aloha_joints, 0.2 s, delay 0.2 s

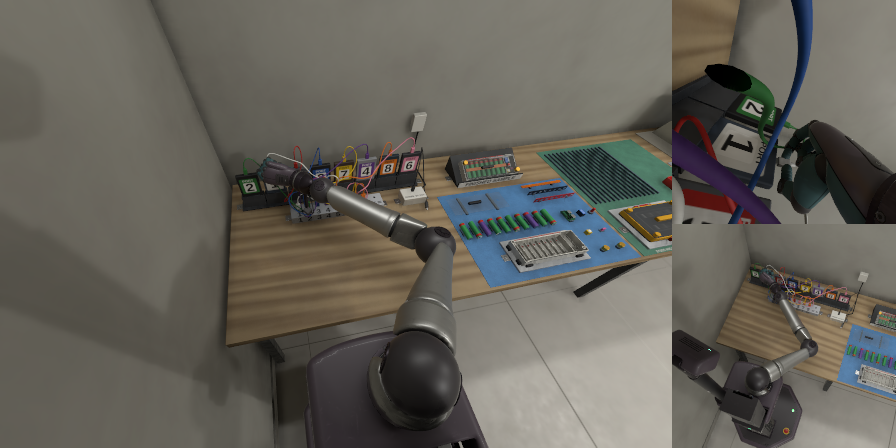R joints 34 109 95 80 -44 3 -142, 757 222 169, 97 21 -15, -18 97 19, 0, tips 13 37 105, 19 56 109, 7 46 62, -10 43 56, -22 42 51. Torso joints 687. Base. Camera 16 139 765, 60 -12 -79, -19 -98 0
[0.589, 1.909, 1.652, 1.404, -0.773, 0.053, -2.474, 0.00, 0.013, 0.037, 0.105, 0.019, 0.056, 0.109, 0.007, 0.046, 0.062, -0.010, 0.043, 0.056, -0.022, 0.042, 0.051, 0.687, 0.000, 0.000, 0.000]

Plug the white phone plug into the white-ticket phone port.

[0.589, 1.947, 1.674, 1.393, -0.791, 0.073, -2.482, 0.00, 0.021, 0.058, 0.091, 0.023, 0.034, 0.092, 0.007, 0.046, 0.062, -0.010, 0.043, 0.056, -0.022, 0.043, 0.050, 0.687, 0.000, 0.000, 0.000]
